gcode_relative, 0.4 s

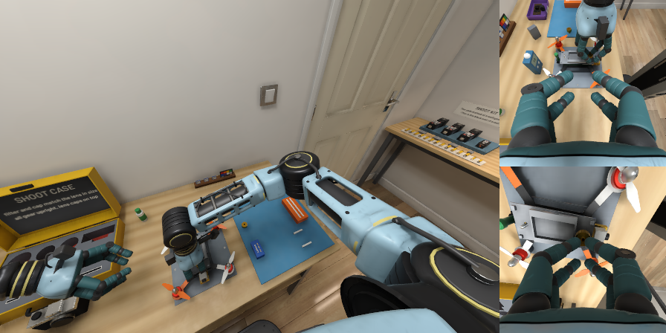R 363 47 888, 0 8 -100, -99 -16 -1, 5, tips 19 -10 131, 19 11 131, -19 10 131, -19 -11 131. L 394 193 989, -1 -79 -62, -100 2 0, 26, tips 19 21 131, 19 -21 131, -19 -21 131, -19 21 131. Base. Camera 127 -34 1456, 68 -32 -66, -42 -91 0

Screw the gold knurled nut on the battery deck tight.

T1 G91 G1 X13.9 Y-6.8 Z0.6 A-0.3 B0.2 C-49.9 S5.2
T2 G91 G1 X0.0 Y0.0 Z0.0 A0.0 B0.0 C0.0 S25.5
